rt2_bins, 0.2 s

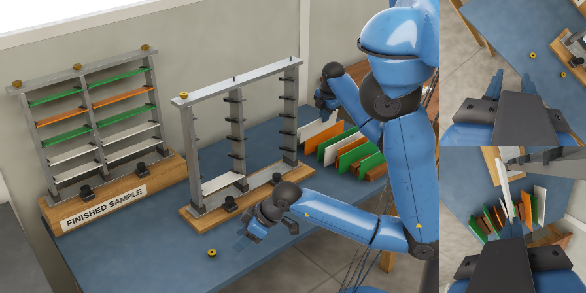R 347 -440 251, 16 -29 -94, 81 -51 30, 4. L 413 232 205, 59 3 -81, 12 -99 5, 42. Base. Camera 19 1063 1074, 39 -76 -52, -90 -42 -7

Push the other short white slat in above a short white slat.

0 133 166 140 114 122 125 255 128 128 128 128 128 128 142 128 128 128
